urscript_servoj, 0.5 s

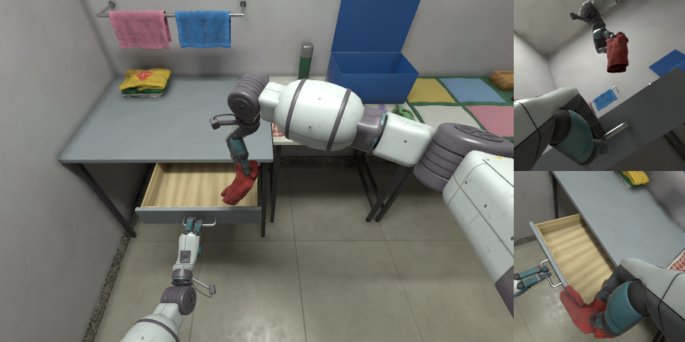R joints 75 24 -79 92 63 -83 40, 634 39 963, -40 -20 -90, 80 40 -44, 4, tips 21 43 154, 30 68 156, 6 66 155. L joints -4 16 -17 81 35 39 -21, 571 218 708, 90 0 -43, -43 1 -90, 3, tips 22 -46 153, 28 -70 155, 6 -70 155. Torso joints 565. Base. Head 0 49. Camera 112 -1 1542, 66 0 -75, 0 -100 0
servoj([1.3172, 0.4157, -1.3873, 1.6075, 1.0991, -1.4566, 0.6927]) # right
rq_move(247) # right
set_thumb([0.021, 0.043, 0.154]) # right
set_index([0.030, 0.068, 0.156]) # right
set_middle([0.006, 0.066, 0.155]) # right
servoj([-0.0731, 0.2745, -0.2913, 1.4101, 0.6022, 0.6832, -0.3683]) # left
rq_move(248) # left
set_thumb([0.022, -0.046, 0.153]) # left
set_index([0.028, -0.070, 0.155]) # left
set_middle([0.006, -0.070, 0.155]) # left
set_torso([0.565])
set_base([0.000, 0.000, 0.0000])
set_head([-0.0012, 0.8488])

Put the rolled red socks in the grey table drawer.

servoj([1.3184, 0.4165, -1.3871, 1.6126, 1.0978, -1.4585, 0.6965]) # right
rq_move(255) # right
set_thumb([0.023, 0.062, 0.148]) # right
set_index([0.029, 0.055, 0.151]) # right
set_middle([0.006, 0.060, 0.152]) # right
servoj([-0.1118, 0.2794, -0.2837, 1.4431, 0.6018, 0.6907, -0.3723]) # left
rq_move(255) # left
set_thumb([0.027, -0.081, 0.137]) # left
set_index([0.029, -0.045, 0.144]) # left
set_middle([0.007, -0.057, 0.148]) # left
